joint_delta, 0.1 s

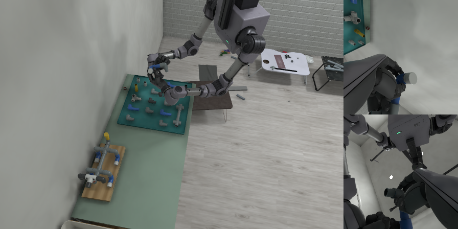R joints 21 -3 72 140 -97 -144, 482 9 430, 35 80 48, -75 -6 65, 24, tips 19 36 122, 23 74 127, 5 76 127, -12 43 56, -28 40 50. L joints 17 -3 92 96 -70 87, 552 5 423, 0 -66 75, -46 67 58, 24, tips 15 -38 121, 23 -76 127, 5 -78 129, -12 -43 55, -28 -41 51. Torso joints 586. Base. Camera 843 1016 1428, -23 -53 -82, -93 36 3

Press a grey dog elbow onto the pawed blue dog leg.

R500504497501512502485t504538476i496460485m500465484r500500500l500500500 L502504499511488498485t506463476i496539486m500539482r500500500l500500500
